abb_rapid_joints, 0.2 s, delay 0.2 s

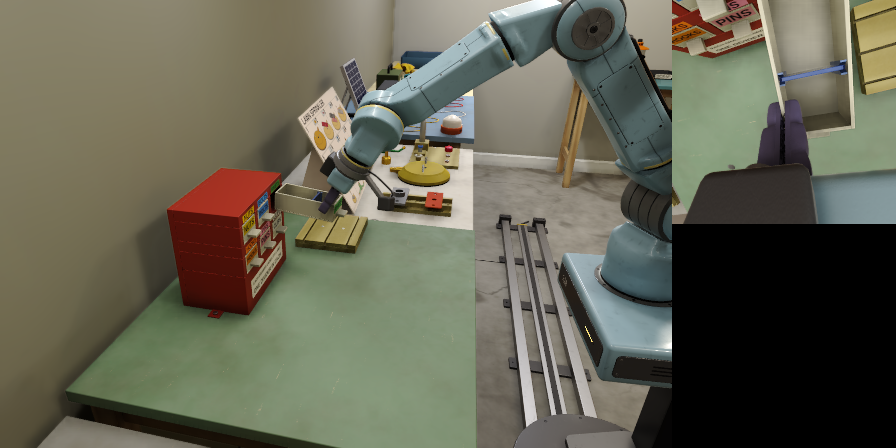R joints -23 34 -17 94 -8 29 14, 681 93 171, 50 -7 -86, -16 -99 -1, 1. Torso joints 504. Base. Camera 522 917 552, 15 -88 -45, -99 -16 -1
MoveAbsJ [-23.3,33.6,-17.3,93.6,-8.2,29.1,13.6], vmax, fine, tool0;
g_MoveTo 1.5;
Set_torso [503.7];
Set_base [0.0,0.0,0.0];

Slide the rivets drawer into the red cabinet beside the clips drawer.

MoveAbsJ [-23.6,35.0,-17.6,92.1,-8.1,29.5,14.2], vmax, fine, tool0;
g_MoveTo 0.0;
